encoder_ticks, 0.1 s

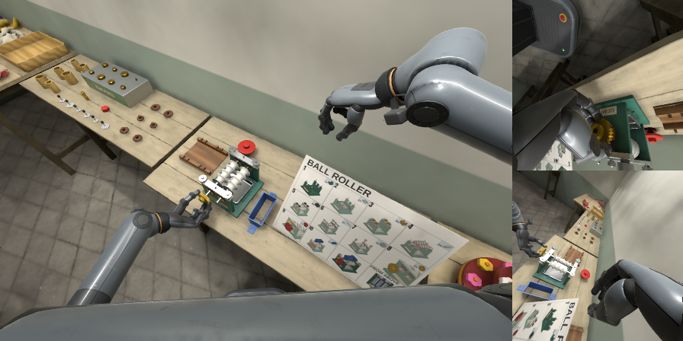R joints 12 84 -5 141 81 -63 17, 461 -204 1199, 0 -1 -100, 77 64 -1, 16, tips 17 31 124, 25 63 124, 6 62 125, -13 40 67. L joints -19 29 -13 109 77 -47 146, 456 168 888, 78 -62 1, 30 39 87, 42, tips 17 -15 124, 26 -72 125, 6 -73 125, -14 -43 56. Torso joints 813. Base. Head -3 56. Camera 121 -4 1555, 56 -3 -83, -5 -100 0
2187,3002,1990,3653,2967,1327,2246,16,17,31,124,25,63,124,6,62,125,-13,40,67,1831,2380,1895,3284,2929,1511,3706,42,17,-15,124,26,-72,125,6,-73,125,-14,-43,56,813,0,0,2048,2015,2686

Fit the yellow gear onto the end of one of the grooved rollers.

2187,3002,1990,3653,2967,1327,2246,16,17,30,123,25,63,124,6,63,125,-13,40,67,1835,2378,1893,3281,2927,1512,3708,26,18,-27,123,26,-66,123,6,-67,124,-13,-42,56,813,0,0,2048,2014,2685
